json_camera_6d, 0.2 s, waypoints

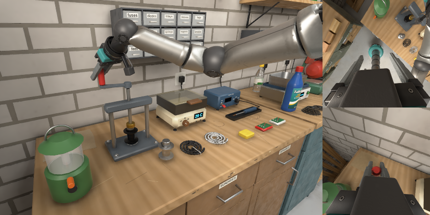R -232 -114 672, -59 42 69, 63 -30 72, 21. L -56 -182 267, 0 92 39, 24 -38 89, 80. Camera 461, 0 -92 -39
{"right": {"position": [-0.232, -0.114, 0.672], "rotation": [-0.510, -0.856, 0.086, 0.629, -0.304, 0.715], "gripper": 0.021}, "left": {"position": [-0.056, -0.182, 0.267], "rotation": [-0.970, -0.093, 0.223, 0.241, -0.379, 0.894], "gripper": 0.080}}

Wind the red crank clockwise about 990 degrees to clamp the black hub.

{"right": {"position": [-0.232, -0.137, 0.727], "rotation": [-0.509, -0.857, 0.085, 0.629, -0.303, 0.716], "gripper": 0.010}, "left": {"position": [-0.058, -0.182, 0.270], "rotation": [-0.970, -0.090, 0.224, 0.241, -0.377, 0.894], "gripper": 0.080}}
